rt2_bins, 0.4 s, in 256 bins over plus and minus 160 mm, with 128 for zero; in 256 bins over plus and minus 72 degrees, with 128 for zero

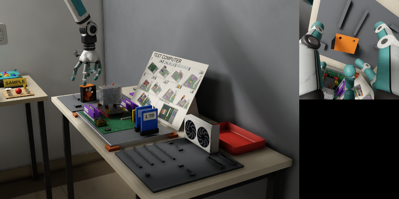R 612 105 129, 1 0 -100, 81 -58 1, 76, tips 0 -93 145, 88 -29 145, 14 18 146, 13 -17 93, -70 -24 154. Base. Camera -214 -1485 555, 58 76 -29, 80 -60 0

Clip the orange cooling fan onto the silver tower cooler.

0 120 81 148 127 128 196 136 128 130 128 128 128 128 128 128 128 128 128 128 128 128 128 128 128 128
